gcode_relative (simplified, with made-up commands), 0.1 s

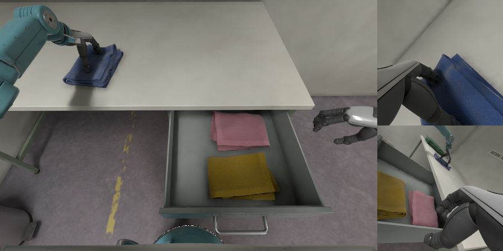R 417 -383 840, 13 20 -97, 52 82 24, 50, tips 15 15 125, 21 79 125, 4 80 125. L 749 362 827, 0 0 -100, -100 9 0, 92, tips 15 7 124, 21 -100 126, 4 -100 125. Base. Head 0 57. Camera 177 0 1254, 54 0 -84, 0 -100 0

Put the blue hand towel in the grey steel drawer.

T1 G91 G1 X0.0 Y0.0 Z0.0 A0.0 B0.0 C0.0 S50.0
T2 G91 G1 X-0.4 Y-4.5 Z0.1 A0.0 B0.0 C0.0 S91.9
